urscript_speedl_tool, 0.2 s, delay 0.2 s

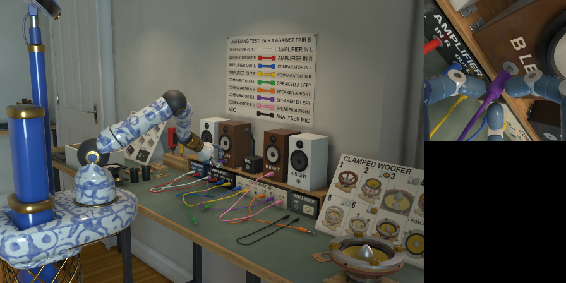R 35 505 2004, 62 59 52, 78 -40 -48, 24, tips 0 -20 132, 17 9 133, -17 10 133. Base. Camera 642, 0 20 98, 100 0 0

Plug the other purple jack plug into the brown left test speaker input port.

speedl(in_tool([0.000, 0.000, 0.000, 0.00, 0.00, 0.00]), a=5)
rq_move(213)
set_thumb([0.000, 0.000, 0.000])
set_index([0.000, 0.000, 0.000])
set_middle([0.000, 0.000, 0.000])
set_base([0.000, 0.000, 0.00])
